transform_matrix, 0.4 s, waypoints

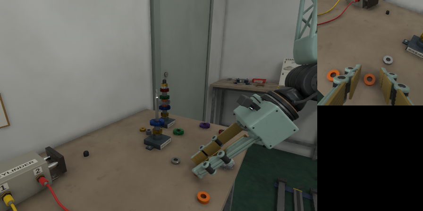R 412 -358 40, 62 34 -71, 48 -88 0, 46. Camera 266 49 351, 56 -77 -30, -81 -58 -2
matrix: 0.620 0.480 0.620 0.412 0.337 -0.877 0.343 -0.358 0.709 -0.004 -0.705 0.040; gripper: 0.046

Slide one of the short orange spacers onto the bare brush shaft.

matrix: 0.619 0.475 0.626 0.412 0.335 -0.880 0.336 -0.358 0.710 0.002 -0.704 0.031; gripper: 0.000
